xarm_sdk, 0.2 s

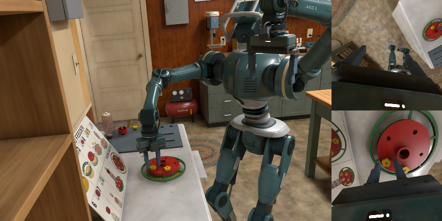R 587 -98 64, 1 0 -100, -94 34 -1, 36. L 435 318 444, 0 0 -100, 0 -100 0, 110. Base. Camera 1187 716 653, -61 -72 -34, -74 67 -8
right.set_servo_cartesian([587.1, -98.3, 64.0, -179.6, 0.0, -109.8])
right.set_gripper_position(280)
left.set_servo_cartesian([434.8, 318.2, 443.6, -180.0, 0.0, 0.0])
left.set_gripper_position(850)
base.move(0.0, 0.0, 0.0)

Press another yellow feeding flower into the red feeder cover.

right.set_servo_cartesian([577.0, -110.1, 85.5, -179.6, 0.0, -109.6])
left.set_servo_cartesian([434.7, 318.1, 443.7, -180.0, 0.0, 0.0])
base.move(-0.1, -0.1, 0.0)
